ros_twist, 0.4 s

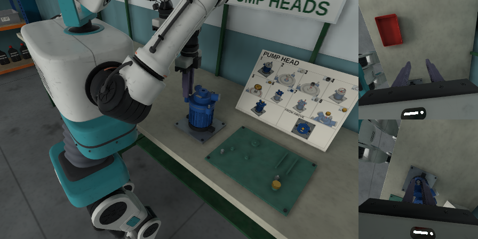R 402 -43 156, 1 0 -100, 93 38 1, 21. L 488 215 219, 0 0 -100, 99 12 0, 52. Base. Camera -101 -614 625, 49 61 -63, 78 -62 1

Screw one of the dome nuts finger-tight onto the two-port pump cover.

right_twist: {linear: {x: -0.001, y: 0.001, z: 0.001}, angular: {x: -0.02, y: 0.01, z: 2.06}}
right_gripper: {position: 0.021}
left_twist: {linear: {x: 0.000, y: 0.000, z: 0.000}, angular: {x: 0.00, y: 0.00, z: 0.00}}
left_gripper: {position: 0.052}
cmd_vel: {linear: {x: 0.000, y: 0.000}, angular: {z: 0.000}}
